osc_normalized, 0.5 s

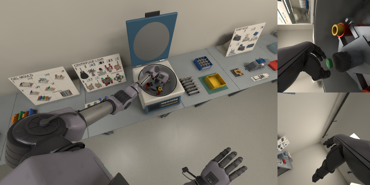R 414 -301 393, 87 -42 -24, 41 37 83, 96, tips 15 -12 123, 26 105 124, 5 106 125, -16 106 122, -40 102 103. L 732 207 197, 77 5 -64, -1 100 6, 42, tips 15 -19 124, 23 -75 125, 5 -75 125, -11 -40 66, -27 -38 59. Base. Camera 205 42 930, 32 29 -90, 68 -73 0

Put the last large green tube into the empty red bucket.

[0.000, 0.000, 0.000, 0.000, 0.000, 0.000, -1.00, 0.000, 0.000, 0.000, 0.000, 0.000, 0.000, 0.000, 0.000, 0.000, 0.000, 0.000, 0.000, 0.000, 0.000, 0.000, -0.185, 0.018, 0.154, -0.120, 0.316, 0.362, 0.04, 0.000, 0.007, 0.000, 0.000, -0.008, 0.000, 0.000, -0.008, 0.000, 0.000, 0.000, 0.000, 0.000, 0.000, 0.000, 0.000, 0.000, 0.000]
